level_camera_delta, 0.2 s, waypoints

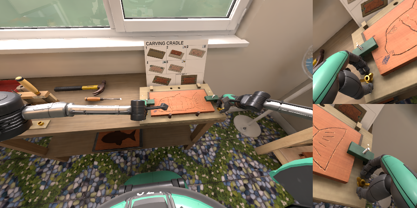R 386 495 360, 0 100 1, 10 -1 99, 28, tips 15 25 125, 23 68 125, 7 68 125, -10 40 66, -21 39 60. L -62 496 314, 0 100 0, 17 0 -99, 28, tips 15 -25 124, 24 -68 125, 6 -68 125, -10 -40 66, -21 -40 59. Base. Head -6 44. Camera 511, 1 79 62, 100 -1 0

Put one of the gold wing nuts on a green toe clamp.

R500500500500500500490t500506500i500496500m500496500r500500500l500500500 L500501500500500500491t500495500i500504500m500505500r500500500l500500500 B500500500
